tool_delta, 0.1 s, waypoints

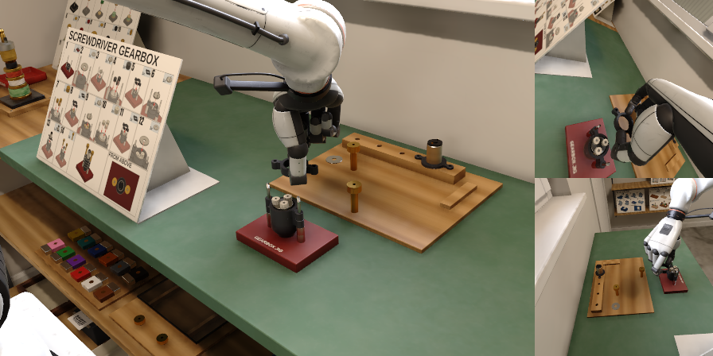R 8 463 849, -1 100 1, -1 -1 100, 24, tips 24 36 154, 24 98 156, 9 64 89, -14 61 80, -31 59 72. Base. Camera 566, -4 49 87, 100 8 0

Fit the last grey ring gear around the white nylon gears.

R513470489500500526484t500507498i501493498m500500500r500500499l501500500 B500500500
